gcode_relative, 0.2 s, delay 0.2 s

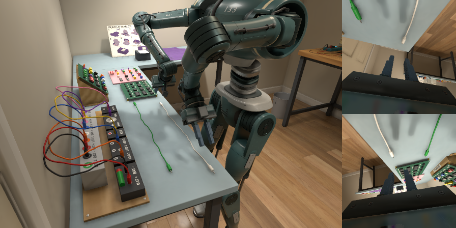R 289 -248 921, 0 -68 -74, 100 -2 2, 28. L 281 240 921, -1 69 -72, -100 -2 0, 28. Base. Camera 609 776 1365, -31 -82 -48, -94 35 0

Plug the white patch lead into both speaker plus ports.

T1 G91 G1 X-2.0 Y-3.7 Z-12.5
T2 G91 G1 X-1.1 Y4.2 Z-12.0 A0.5 B0.1 C0.0 S27.8
